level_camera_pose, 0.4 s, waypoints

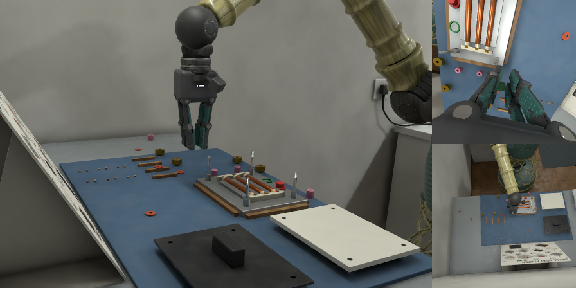R -38 231 953, 0 100 1, -92 1 -40, 16. Base. Camera 342, 1 24 97, 100 -3 0
R490558488500600501408501460016 B500500500

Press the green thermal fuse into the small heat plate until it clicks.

R503557488500600500433500426000
